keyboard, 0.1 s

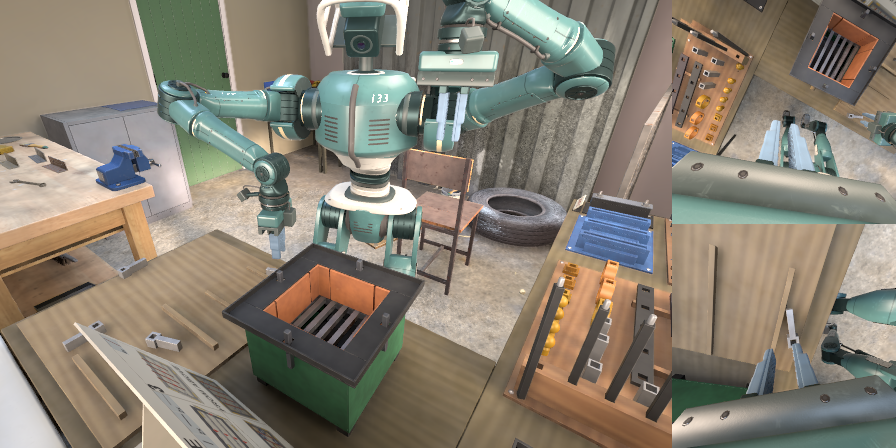R -149 469 738, -2 100 0, 18 0 98, 25. L 183 151 589, -2 100 -7, -93 0 37, 13. Base. Camera 574, -1 48 88, 100 2 0

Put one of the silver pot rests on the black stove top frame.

R> a1 f10 w2 e1 L> d3 r6 w6 i1
